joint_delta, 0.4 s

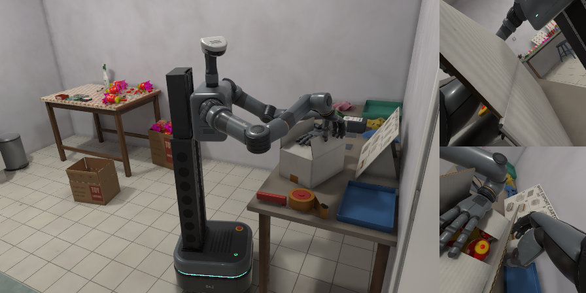R joints 60 62 -47 110 77 -66 14, 610 -117 227, 2 0 -100, 72 69 1, 51, tips 17 13 123, 27 81 125, 6 80 124, -16 81 121. L joints 50 17 -24 65 108 -104 -81, 518 -16 104, -33 -43 -84, 52 66 -54, 50, tips 30 -82 94, 34 -146 93, 6 -153 101, -22 -146 95. Torso joints 583. Base. Camera 327 -1570 820, -15 90 -40, 99 14 -5

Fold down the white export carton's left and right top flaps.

R466525505557473517537499t500500500i500497500m500500500r500500501 L502499501491498498495504t494505505i500502502m500500501r500500500 T499 B500500500
